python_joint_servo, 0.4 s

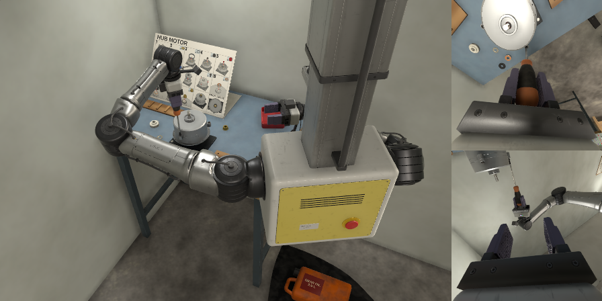R joints 47 27 -56 111 110 -33 -48, 452 63 1008, -3 100 0, -100 -3 0, 56. L joints 98 65 -83 99 96 -104 139, 499 403 1070, 0 -1 -100, -97 -23 0, 29. Torso joints 273. Base. Camera -668 272 1922, 72 -3 -69, -8 -100 -4
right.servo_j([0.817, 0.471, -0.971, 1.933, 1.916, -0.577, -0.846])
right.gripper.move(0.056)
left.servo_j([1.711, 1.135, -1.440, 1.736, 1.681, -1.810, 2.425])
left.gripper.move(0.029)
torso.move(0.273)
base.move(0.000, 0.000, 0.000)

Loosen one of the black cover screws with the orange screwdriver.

right.servo_j([0.821, 0.472, -0.972, 1.935, 1.914, -0.576, -0.841])
left.servo_j([1.743, 1.132, -1.486, 1.734, 1.683, -1.795, 2.857])
left.gripper.move(0.023)
torso.move(0.271)
